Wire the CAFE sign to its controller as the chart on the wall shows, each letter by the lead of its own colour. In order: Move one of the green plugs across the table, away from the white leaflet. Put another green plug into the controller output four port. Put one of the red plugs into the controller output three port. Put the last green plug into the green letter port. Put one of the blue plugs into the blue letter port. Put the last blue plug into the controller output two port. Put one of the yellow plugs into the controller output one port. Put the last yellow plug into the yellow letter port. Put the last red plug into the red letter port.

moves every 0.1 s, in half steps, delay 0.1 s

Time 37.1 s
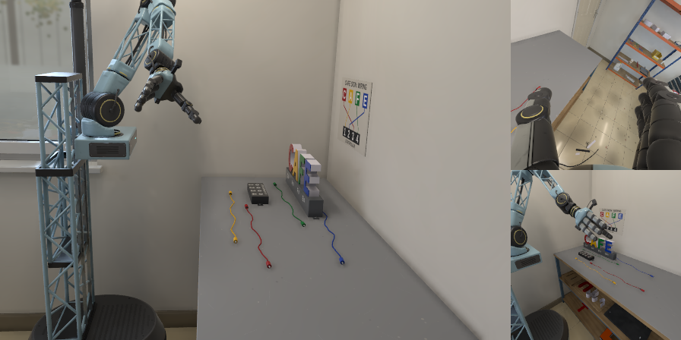C513 R435538613527545415417465456152t500408676i530590678m500590678r470590678e396446768

hold
B501500497
B504500487
B507500474
R499500497 B511500461
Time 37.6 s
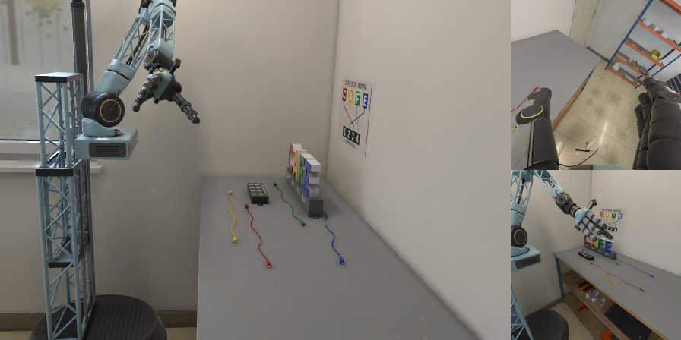C513 R432538610524545414416465459152t500408676i530590678m500590678r470590678e399446766

B514499450
B517499440
R501502498 B520499434
B521499429
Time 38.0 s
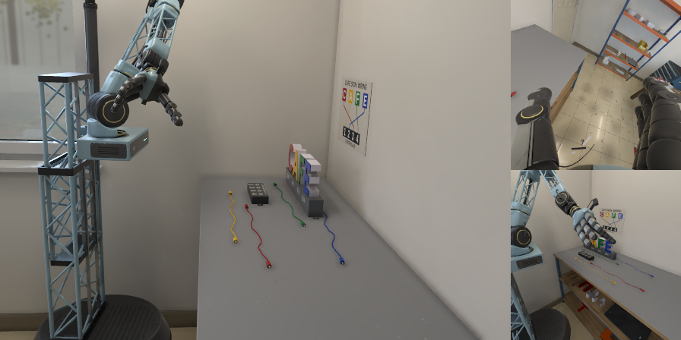C513 R418538595510545411410465473152t500408676i530590678m500590678r470590678e410446755

B522499424
R498500499 B522498423
B522498426
B520499432
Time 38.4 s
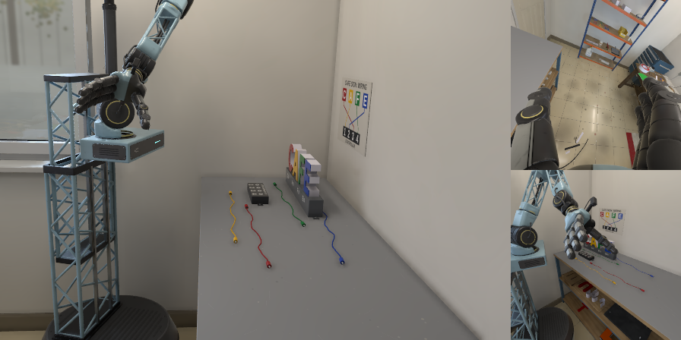C513 R395538580490545411407465493152t500408676i530590678m500590678r470590678e423446738

B518499440
B515499448
B512499458
R502500501 B508499470
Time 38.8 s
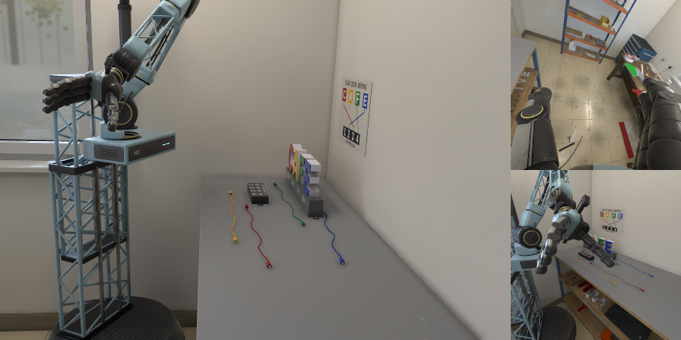C513 R378538572477545414407465507152t500408676i530590678m500590678r470590678e429446724

B505500484
R503498502
hold
hold
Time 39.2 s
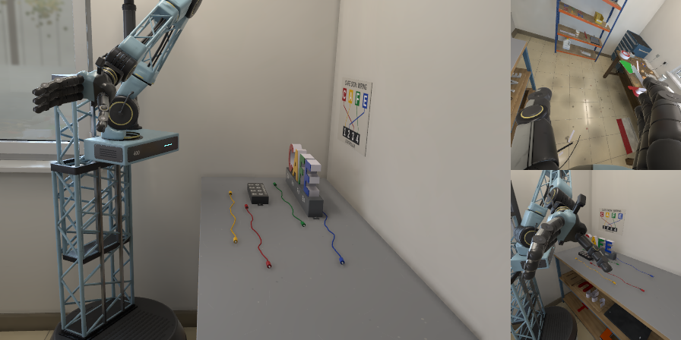C513 R376538571474545414407465510152t500408676i530590678m500590678r470590678e431446722

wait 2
Ri500502499r500502499
Ri500511495r500511495
Ri500517491r500517491
Ri500523487r500523487
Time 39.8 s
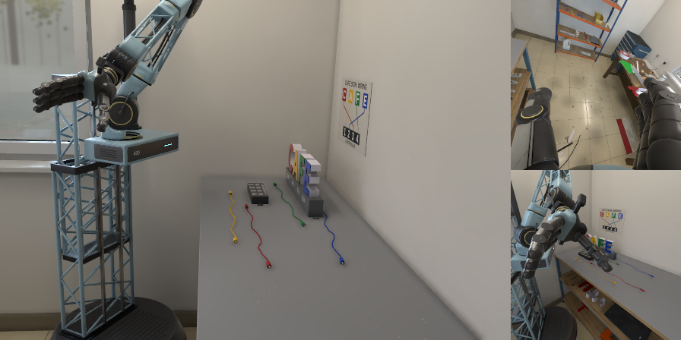C513 R376538571474545414407465510152t500408676i530596676m500590678r470596676e431446722

Ri500521487r500521487
Ri500518487r500518487
hold
hold
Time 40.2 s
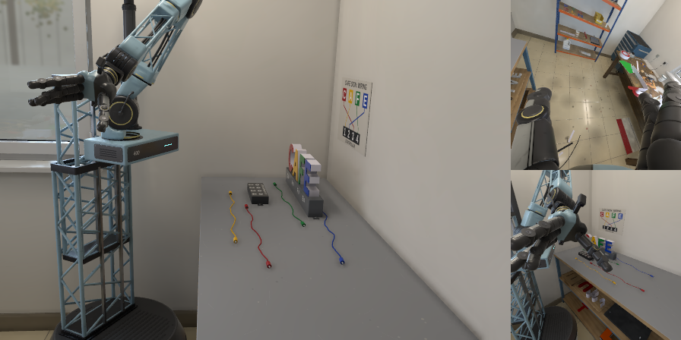C513 R376538571474545414407465510152t500407676i530622660m500590678r470622660e431446722

Ri500504497r500504497
R507502504t500504500i500503497m500497500r500503497
R518506513t500507500m500493500
R534512525505498499500t500509500m500491500
R546520535514494497500t500510499m500490499
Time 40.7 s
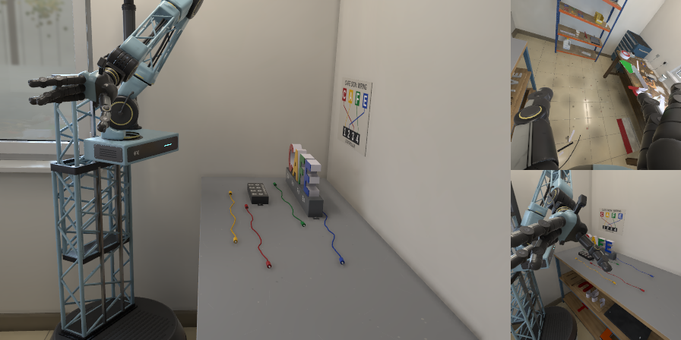C513 R378539573474545414407465510149t500413676i530625657m500585679r470625657e432447725

R552528541521492492500t500510499m500490499
R557534544528490489500t500508500m500490500
R563536546532488489500t500507500m500490500
R567540548532486489500t500506500m500489500
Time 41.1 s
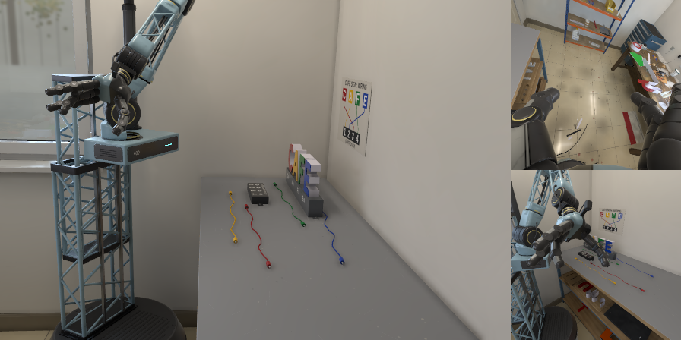C513 R390545582482559421405470499125t500424676i530625657m500572678r470625657e417440732

R572542551532484489500t500507500m500489500e403464502
R581548556533484488500t500507500m500489500e414472492
R589550561533484488500t500508499m500489500
R594554564531482488500t500508499m500488500
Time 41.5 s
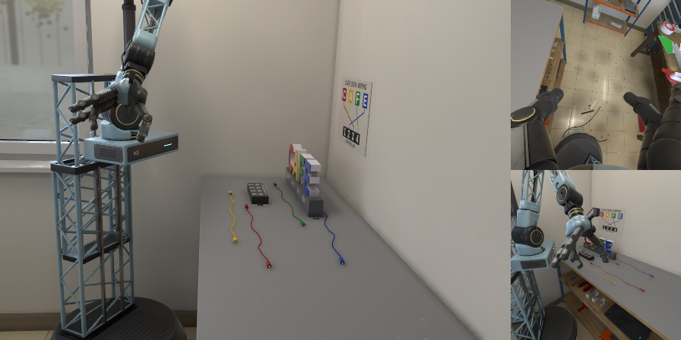C513 R405554593495576435404479484104t500431676i530625657m500559678r470625657e401435732

R597554564526482488500t500509500m500488498
R597554564521484489500t500509500m500488493
R597552564517486492500t500509500m500489488
R595552563514488492500t500509500m500490485
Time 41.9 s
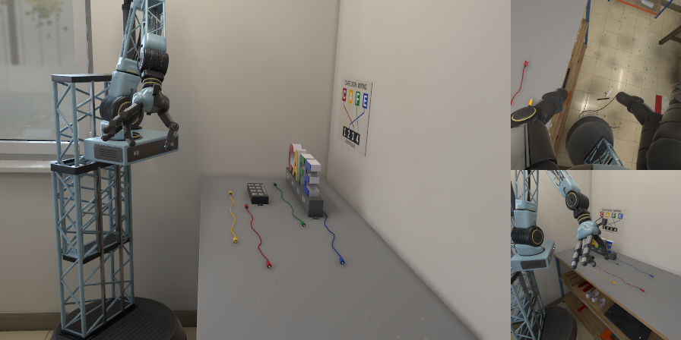C513 R423564605506585447405489472082t500439676i530625657m500545675r470625657e396433729

R594550562511488493500t500509500m500490489
R595550560510488495500t500510495m500490494
R598550562508490495500t500511490m500490498
R600550563506490494500t500511486m500494500
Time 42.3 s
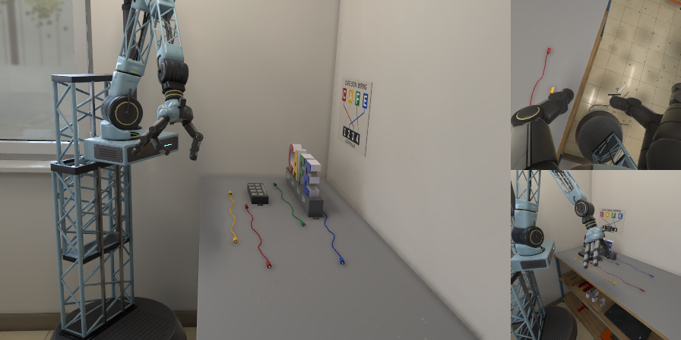C513 R445576620513588455407495463054t500452674i530625657m500530660r470625657e403435726

R600550563505492496500t500510486m500495500
R596550561504492498500t500510491
R600552563t500508496
R600550563501496498500t500507499
